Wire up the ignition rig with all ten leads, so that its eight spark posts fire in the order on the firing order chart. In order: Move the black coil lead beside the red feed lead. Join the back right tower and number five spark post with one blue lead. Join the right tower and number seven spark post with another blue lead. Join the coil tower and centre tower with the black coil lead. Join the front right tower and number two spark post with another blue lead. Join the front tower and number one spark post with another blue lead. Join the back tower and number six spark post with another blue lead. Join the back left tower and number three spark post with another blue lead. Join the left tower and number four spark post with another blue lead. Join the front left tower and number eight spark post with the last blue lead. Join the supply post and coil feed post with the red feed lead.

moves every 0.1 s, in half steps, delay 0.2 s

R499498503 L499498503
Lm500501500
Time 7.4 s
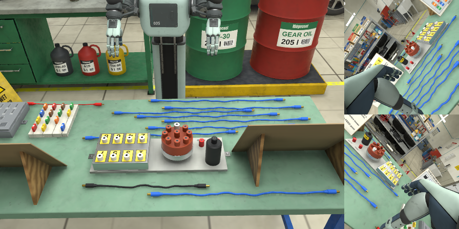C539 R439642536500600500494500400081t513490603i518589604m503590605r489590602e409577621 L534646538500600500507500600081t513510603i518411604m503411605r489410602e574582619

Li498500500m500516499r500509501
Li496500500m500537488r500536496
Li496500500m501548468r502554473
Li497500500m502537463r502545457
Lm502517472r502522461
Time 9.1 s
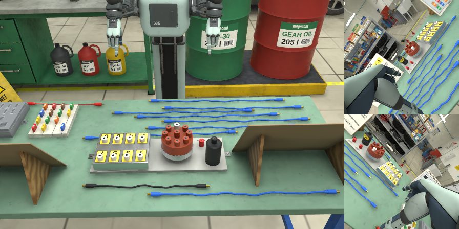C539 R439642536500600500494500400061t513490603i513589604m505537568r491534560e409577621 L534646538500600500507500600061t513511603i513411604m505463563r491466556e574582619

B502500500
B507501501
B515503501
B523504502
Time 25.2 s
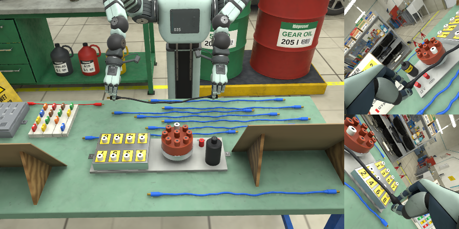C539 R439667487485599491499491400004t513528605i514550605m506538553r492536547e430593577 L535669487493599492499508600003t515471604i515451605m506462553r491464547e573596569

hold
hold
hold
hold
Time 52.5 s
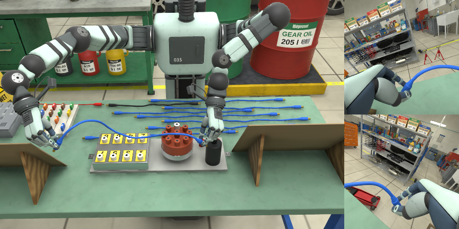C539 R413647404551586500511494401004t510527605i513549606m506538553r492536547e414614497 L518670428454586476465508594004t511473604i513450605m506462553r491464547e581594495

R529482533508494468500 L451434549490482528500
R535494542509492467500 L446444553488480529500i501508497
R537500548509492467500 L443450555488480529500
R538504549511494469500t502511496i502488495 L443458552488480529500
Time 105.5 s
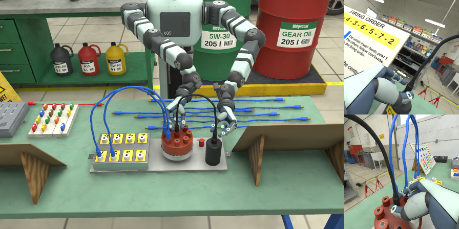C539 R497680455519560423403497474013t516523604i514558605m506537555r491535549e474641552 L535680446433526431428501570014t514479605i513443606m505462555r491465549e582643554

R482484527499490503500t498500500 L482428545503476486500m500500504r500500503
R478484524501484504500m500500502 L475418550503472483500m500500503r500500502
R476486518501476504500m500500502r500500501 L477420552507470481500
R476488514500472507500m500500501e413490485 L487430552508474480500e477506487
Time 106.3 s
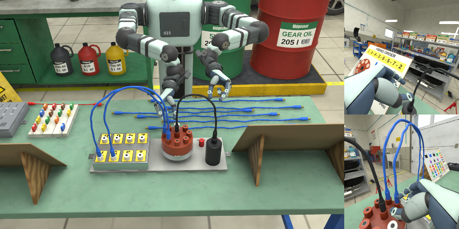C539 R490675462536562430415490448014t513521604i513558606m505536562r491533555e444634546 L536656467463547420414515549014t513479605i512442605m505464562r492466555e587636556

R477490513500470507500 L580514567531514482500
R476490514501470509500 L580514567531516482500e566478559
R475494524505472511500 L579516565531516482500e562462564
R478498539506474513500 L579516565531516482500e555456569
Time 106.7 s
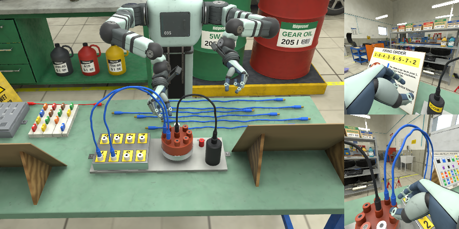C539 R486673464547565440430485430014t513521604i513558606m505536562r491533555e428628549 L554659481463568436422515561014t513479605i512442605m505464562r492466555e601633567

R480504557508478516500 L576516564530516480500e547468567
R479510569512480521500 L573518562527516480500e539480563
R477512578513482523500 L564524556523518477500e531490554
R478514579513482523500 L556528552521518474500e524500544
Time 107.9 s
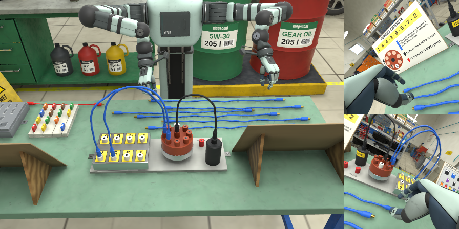C539 R474681509528593478472486405014t513521604i513558606m505536562r491533555e410616558 L593678514498599483459514590014t513479605i513442605m505464562r492466555e621630597

R492528560512488528500e559442502 L544536545514518471500
R493528558512488528500e570448501 L543536543513518470500
R492528556512490528500e579452503 L543538543513520470500
R493530558512490528500e583464502 L544538545513520470500
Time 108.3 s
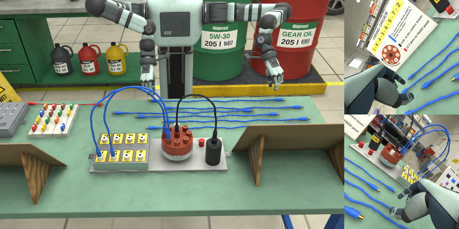C539 R472688524508599490485491402014t513521604i513558606m505536562r491533555e423603559 L605687525521598493478511597014t513479605i513442605m505464562r492466555e624635608

R493530558512490528500e589472504 L544536545514518471500
R493530555510490527500e585484501 L542536544514518471500
R493534548508492523500e576502495 L535540539512518475500
R494538538507494517500e568512493 L528544532508514480500
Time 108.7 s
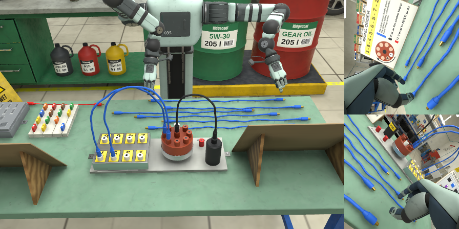C539 R470694534490599497493497400014t513521604i513558606m505536562r491533555e437597560 L614694534539592499492505600014t513479605i512442605m505464562r492466555e625639615

R496534522504496509500e553512496 L517538518506508487500
R497526509e535510498 L506528508503504493500
R498514504501500502500 L499514503
hold
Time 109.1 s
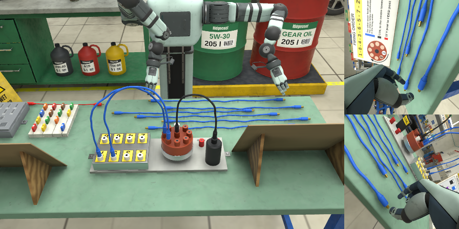C539 R470702541479598501497500400014t513521604i513558606m505536562r491533555e453598559 L620704539550586500501499600014t513479605i513442605m505464562r492466555e625642623

hold
hold
hold
hold
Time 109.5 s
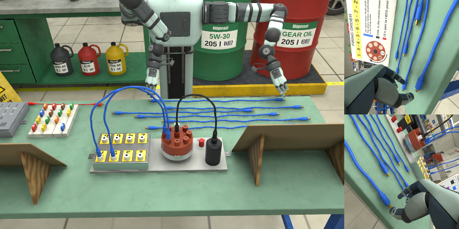C539 R470702541479598501497501400014t513521604i513558606m505536562r491533555e454599559 L621704539550586500501499600014t513479605i513442605m505464562r492466555e625642624

R500498500
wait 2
R498500501
hold
R498502501
R501510502 L494508502
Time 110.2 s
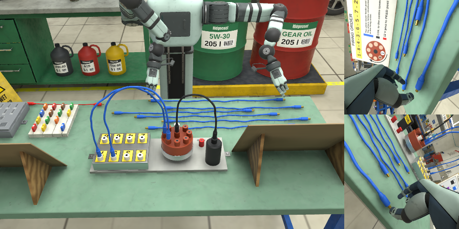C539 R470702541479598501497501400014t513521604i513558606m505536562r491533555e453598559 L621704539550586500501499600014t513479605i513442605m505464562r492466555e625642624

R506518501499498498500 L489518502
R509526499 L488524501
R511528498 L487526502
R507524500 L491522501
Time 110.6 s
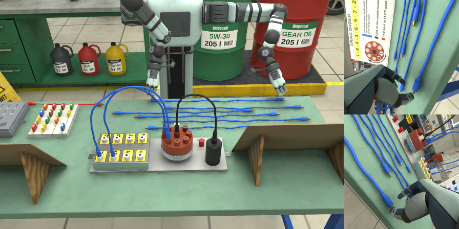C539 R471706540479598501498500400014t513521604i513558606m505536562r491533555e456602557 L619708539550586500501499600014t513479605i512442605m505464562r492466555e625642622

R501518502 L496516501499500498500
R498514504 L498512501
R497510502 L498508504
R498506501 L497504502
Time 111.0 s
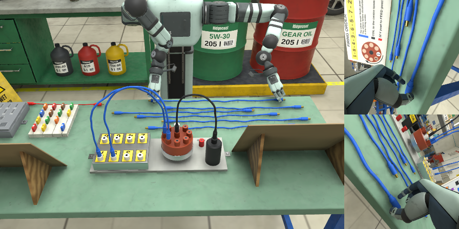C539 R472710540479598501498500400014t513521604i513558606m505536562r491533555e458605556 L618712539551586500501499600014t513479605i513442605m505464562r492466555e625642621

L498500501
hold
hold
Rt500501500i500498500 Lt500498500i500501500
Rt500504500i500495500 Lt500495500i500504500
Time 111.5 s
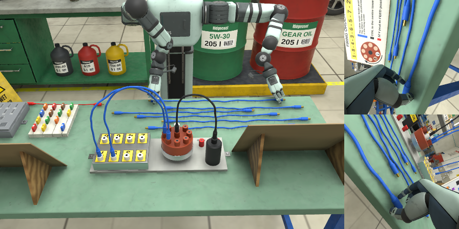C539 R472711540479598500498500400014t513521604i513558605m505536562r491533555e459607555 L618713539551586500501499600014t513479605i513442605m505464562r492466555e625642621

hold
Ri500494500 Lt500495500i500504500
Rt500503501i501494500 Lt500495500i500504500
Rt500503501i501493500 Li500504500
Rt500504500i501493499 Lt500495500i500505500
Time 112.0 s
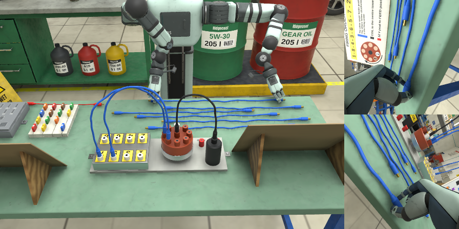C539 R472711540479598500498500400008t513525604i513554606m505536562r491533555e459607555 L618713539551586500501499600007t512474605i513446605m505464562r492466555e625642621

Rt500506500 Lt500499500i500501500
Rt500509497i501490497 Lt501491497i501508497m500500499r500500499
Rt501518493i503483493m500500497r500500498 Lt502483493i503516493m500500497r500500498
Rt503524490i505476489 Lt503477490i504521490
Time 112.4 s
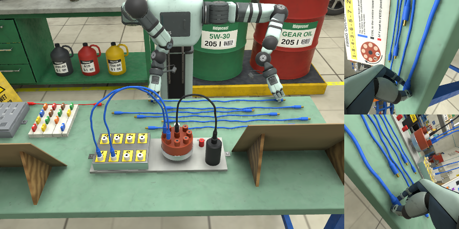C539 R472711540479598500498500400005t513526605i513550606m505536562r491533555e459607555 L618713539551586500501499600004t512472605i513448606m505463562r492466555e625642621

Rr500500497 Lt503479491i504520491m500500497r500500497
Rm500500497 Lm500500497
Rr500500498 Lr500500498
Rt502517494i503483493m500500497r500500498 Lm500500497r500500498
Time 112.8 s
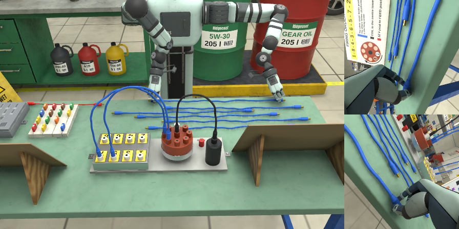C539 R472711540479598500498500400003t513528605i513549606m505537559r491533552e459607555 L618713539551586500501499600002t513470604i513449605m506463558r492466552e625642621

Rt501511496i502489496m500500497r500500498 L498496501
R498490501499498496500t501512496i502487496r500500498 L498486501501500504500m500500497r500500498
R498478501502500492500t502515495i503485494m500500498r500501498 L496476501499500510500
R497464499503500483500t501512496i502488496m500500498r500501498 L494462499498500516500m500500498r500499498
R499454498503500476500 L493454497499500520500
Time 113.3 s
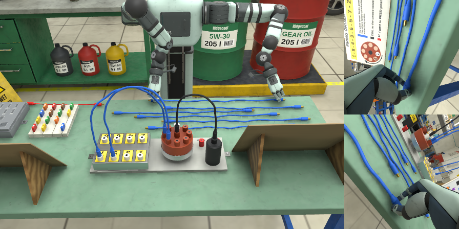C539 R472710540481598500498500400004t513527605i513549606m505537555r491534550e456604556 L618711539549587500501499600002t513470604i513449605m506463555r492466550e625642622

R497460492504500471500m500501498r500501498 L489458491499500527500
R497476485507498467500 L486472483500500533500
R495486474507498464500 L481482472500500536500m500499499r500499499
R492492467508500461500 L473488463500500536500
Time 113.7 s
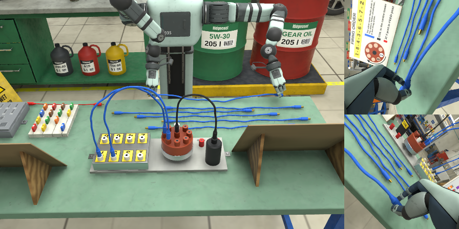C539 R473702539500600504499504400004t512527605i513549606m505537553r491535548e433599558 L616704537533594499501500600002t513470604i513449605m506463553r492465548e625642624

R493496461508500461500e360560528 L467490454498502537500
R493496457506498462500t502513496r500501500 L463492448498502537500
R494496451506496462500t502512496i502489496 L457494442498502537500
R495496446506496462500t502515495i502487495 L452494436498502537500
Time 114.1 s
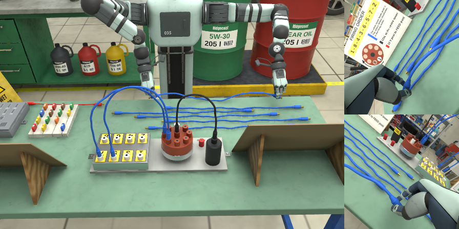C539 R473701532524597508501508400004t512527604i513549606m505538553r491535547e410607563 L610702530509600499501500600002t513470604i513449605m506462553r491465547e625641619

R495494441507498464500t502513496i502488496 L450494428500502536500
R492492438507498467500t502512496i502489496 L447490424500502533500
R490486437504498471500 L450484421499504527500
R486480440505498475500 L451478419497504521500
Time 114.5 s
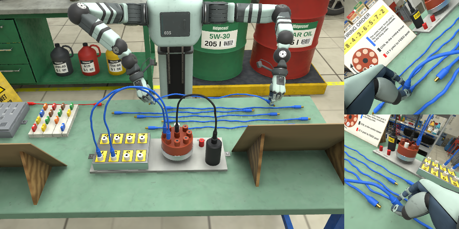C539 R472699520549586514506512401004t512527604i513549606m505538553r491536547e395618569 L600701515482598499502501600002t512470604i513449605m506462553r491464547e623637606

R487476448506498479500 L454474420498504518500
R492478459505500482500t503512497 L456476426499506517500e462498422
R499484474504504481500 L451480444499502520500e468508442
R504490488501510480500 L443484461497496521500
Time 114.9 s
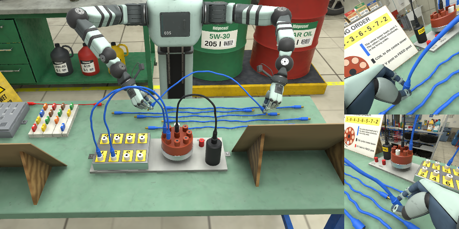C539 R470695506565574518511515402004t513527604i514549606m505538553r491536547e393623569 L587696495463593500506502600002t512470604i513449605m506462553r491464547e616634585

R501490487497520481500 L428480471494486521500
R494490480492528484500 L414474475493478519500
R488490472489532488500 L407474480493472519500
R488490467489534488500 L404472478493470519500
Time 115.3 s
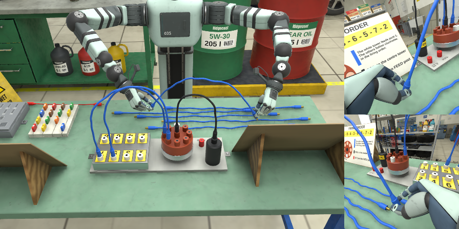C539 R470692502575565513505514401004t514527605i513549606m505538553r491536547e392627570 L575693487451587497502504600002t513470604i513449605m506462553r491464547e613636580

R486490464489536488500 L401474477493470519500e478512467
R485490467489536488500 L401474477493470519500
R488488467487534487500 L402474479495470518500
R488488467487534487500 L404472478495470518500
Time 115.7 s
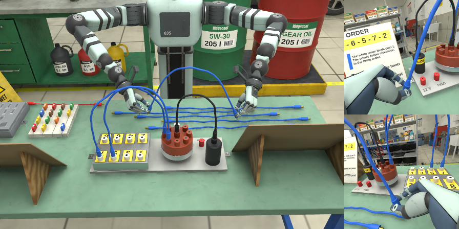C539 R468690494581558489481507402004t514527605i514549606m505538553r491536547e390630570 L555687481442579482480508598002t513470604i513449605m506462553r491464547e610637576

R488490467488534489500t500512496 L404472478493470519500
R490490466489536488500e513524484 L401474477493470519500e434510441
R490488466489536488500 L401474477495470518500e421510439
R490490466488534489500 L404474478495470518500e412506443
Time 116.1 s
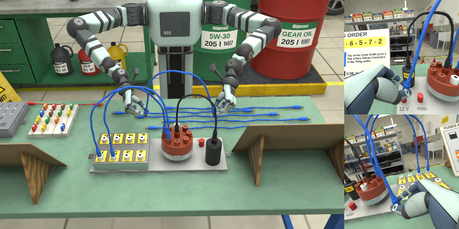C539 R464688484579547460454500411004t514527605i513549606m505538553r491536547e392635568 L530681474437568463454507589002t513470604i513449605m506462553r491464547e597638562

R491490465488534489500 L406476478494472516500e407508447
R493490464488534489500t500513496i502487496 L411482478496476515500e404516456
R498494461488534489500t500512496i502488496 L421490475496482512500e411512463
R505502456488534489500 L430498474497486509500e415508473
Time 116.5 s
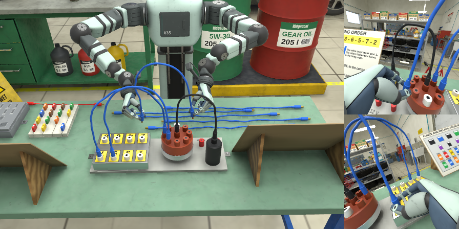C539 R462685475569536437433499426004t514527605i513549606m505538553r491536547e397639563 L509676469439558447436503577002t513470604i513449605m506462553r491464547e577640551

R512506453491532489500 L444502477498490504500e426510482
R515510457492526491500t500513496i501487495 L455504482499494503500
R510510472494518494500t501515495i502485494 L469504489499496503500
R507506488496510498500t500513496i502487495 L485504496498498501500
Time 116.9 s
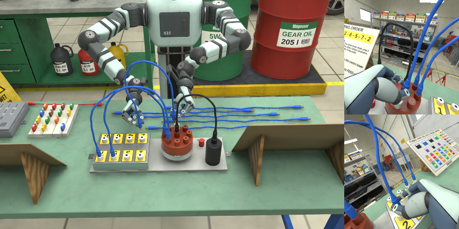C539 R462686465554525420417500444004t514527605i514549606m505538553r491536547e409646556 L495676463441554440429500571002t513470604i513449605m506462553r491464547e561642547

R503500498t500512496i502489496 L496500501
hold
hold
Ri502488496
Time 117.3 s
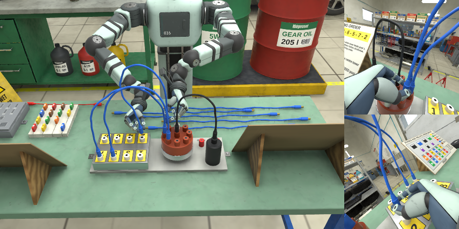C539 R463687461549522416414500450004t514527605i513550606m505538553r491536547e412647554 L492676461441553439428500570002t513470604i513449605m506462553r491464547e559642547

hold
hold
R502498503 L503498505
hold
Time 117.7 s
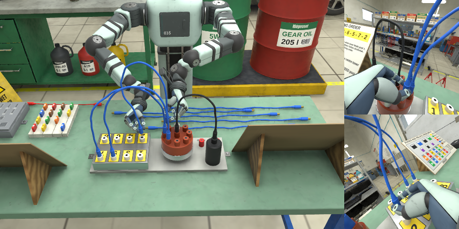C539 R463687461549523416414500450004t513527604i513550606m505538553r491536547e412647554 L492676461441553439428500570002t513470604i513449605m506462553r491464547e559642547

L505500504
R502498503
hold
hold
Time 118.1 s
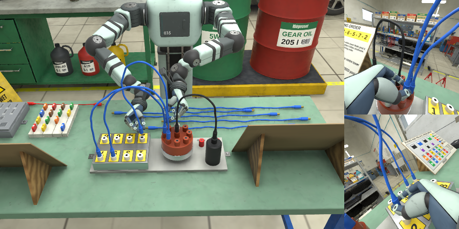C539 R463687461549523416414500450004t513528604i513550606m505538553r491536547e412648554 L492677462441553439428500570002t513470604i513449605m506462553r491464547e559642547

hold
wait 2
Lt504479491r500499500
hold
hold
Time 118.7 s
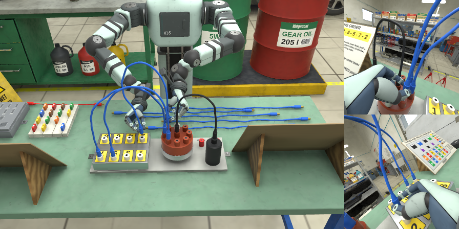C539 R463687461549523416414500450004t513528604i513550606m505538553r491536547e412648554 L492677462441553439428500570002t513470604i513449605m506462553r491464547e559642547

hold
hold
hold
hold
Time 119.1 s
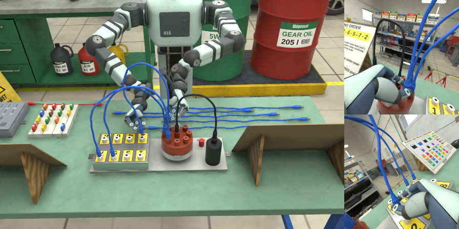C539 R463687461549523416414500450004t513528604i513550606m505538553r491536547e412648554 L492677462441553439428500570002t514470604i513449605m506462553r491464547e559642547

hold
hold
Rt499511497
Lt501479491
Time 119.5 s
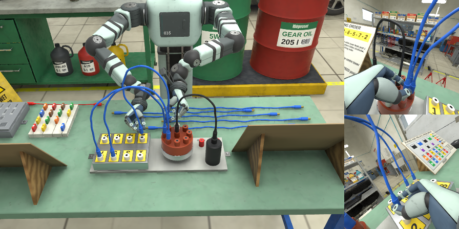C539 R463687461549523416414500450004t513528604i513550606m505538553r491536547e412648554 L492677462441553439428500570002t515470604i513449605m506462553r491464547e559642547

hold
hold
hold
hold
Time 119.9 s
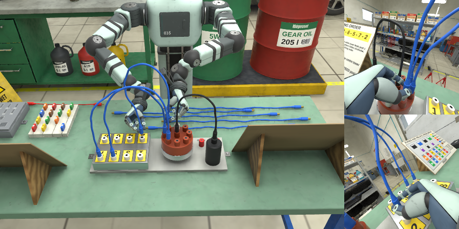C539 R463687461549523416414500450004t512527605i513550606m505538553r491536547e412648554 L492677462441553439428500570002t514470604i513449605m506462553r491464547e559642547

hold
hold
hold
Rt502512497
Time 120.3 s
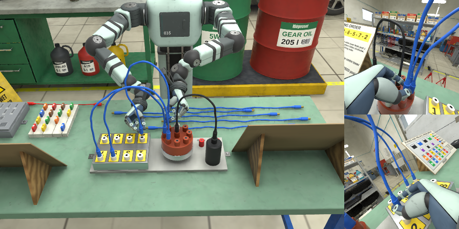C539 R463687461549523416414500450004t512527605i513550606m505538553r491536547e412648554 L492677462441553439428500570002t514470604i513449605m506462553r491464547e559642547

hold
hold
hold
hold
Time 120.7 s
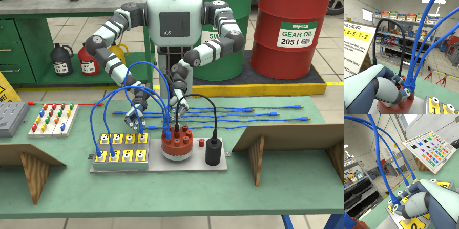C539 R463687461549523416414500450004t513527605i513550606m505538553r491536547e412648554 L492677462441553439428500570002t514470604i513449605m506462553r491464547e559642547

hold
R501502504 L501502504
R499508506 L501508504
R499512506 L501512504t500479491
R501514502501500502500 L501512502
